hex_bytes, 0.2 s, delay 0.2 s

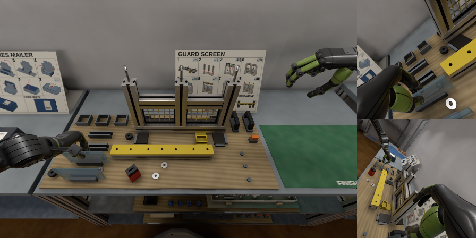R 340 282 364, -32 94 12, -88 -34 33, 53, tips 15 13 124, 23 81 125, 6 80 125, -10 40 66, -21 39 60. L -351 537 305, 0 100 0, 0 0 -100, 3, tips 15 -37 125, 25 -54 126, 7 -55 125, -10 -40 60, -21 -39 54. Base. Head 0 49. Camera 626, 0 75 66, 100 0 0

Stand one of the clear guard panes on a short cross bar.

80280480080080080071C8008008008008008008008008008008008008008008008247CF6B9800800800FFF800800800800800800800800800800800800800800800800800800800800
